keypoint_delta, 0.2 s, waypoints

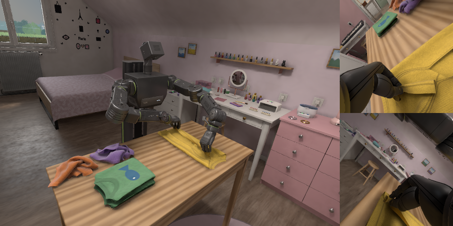R 88 556 1128, 31 91 28, 68 -41 61, 0, tips 13 32 105, 21 41 105, 4 41 106, -11 38 103, -23 40 92. L 238 542 844, 17 97 18, 65 -25 71, 0, tips 12 -31 105, 15 -43 105, 4 -41 106, -10 -39 102, -23 -40 92. Base. Camera 1387, 3 37 93, 100 -8 0

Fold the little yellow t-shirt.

R497504497503499503502498503t501519492i496489495m500494497r500500500l500501500 L494512494502500502502500502t503478491i502512495m500506497r500500500l500500500
